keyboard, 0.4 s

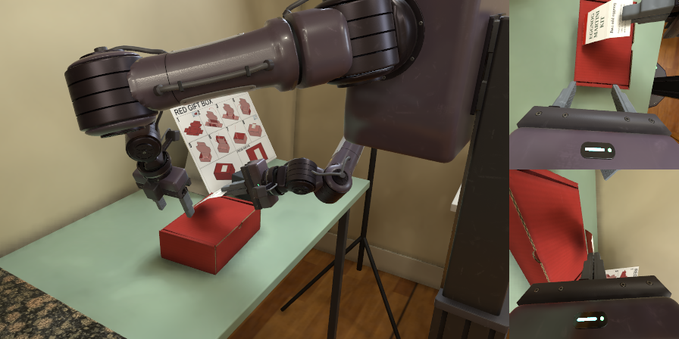R -60 482 1012, -83 38 42, -34 -93 17, 0. L -173 476 906, 19 91 38, 90 0 -44, 67. Base. Camera 632, 1 39 92, 100 -1 0

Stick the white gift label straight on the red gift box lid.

R> d1 f10 s1 x1 L> d4 f3 w16 x40
